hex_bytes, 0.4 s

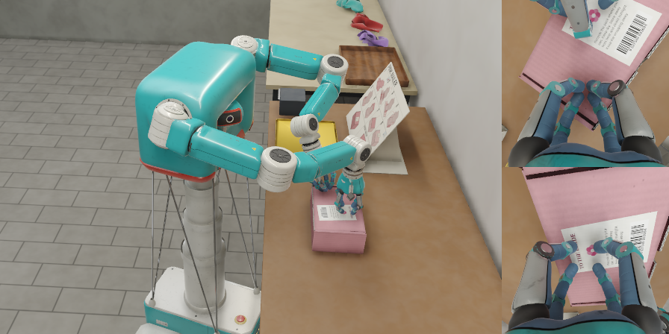R 326 1075 1364, 1 100 0, -57 1 82, 33, tips 0 -23 124, 23 0 123, 0 23 123, -23 0 123. L 268 1068 1460, 37 87 -33, -35 -20 -92, 10, tips 0 11 123, 10 0 123, 0 -12 123, -13 0 124. Base. Camera 1174, 1 56 83, 100 -2 0

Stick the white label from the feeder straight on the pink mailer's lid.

81581086B800800800BC68008008008008008008008008008008008007BB70E8857CC7F1866ED4800800800800800800800800800800800800800800800
